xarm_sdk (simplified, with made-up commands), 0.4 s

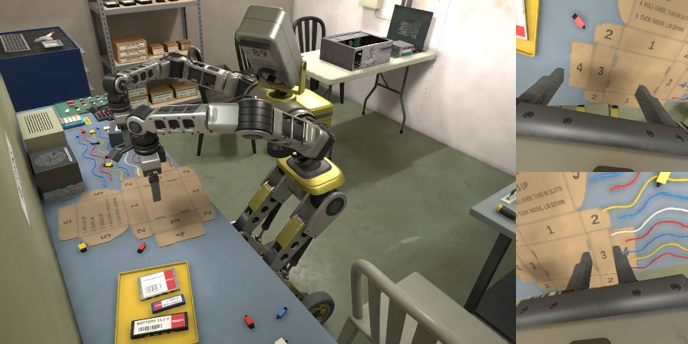R 512 -237 155, 1 10 -99, -6 -99 -10, 33. L 506 86 185, -1 -11 -99, -7 -99 11, 110. Base. Camera 654 1000 815, -39 -73 -56, -89 46 1
right.set_servo_cartesian([512.4, -236.7, 154.6, -174.1, 0.0, -3.7])
right.set_gripper_position(254)
left.set_servo_cartesian([505.9, 85.9, 184.8, 173.9, -0.1, -4.0])
left.set_gripper_position(850)
base.move(0.0, 0.0, 0.0)

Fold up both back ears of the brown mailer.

right.set_servo_cartesian([528.3, -236.8, 93.0, -174.1, 0.0, -3.7])
left.set_servo_cartesian([534.2, 84.1, 111.0, 174.0, 0.1, -3.4])
left.set_gripper_position(290)
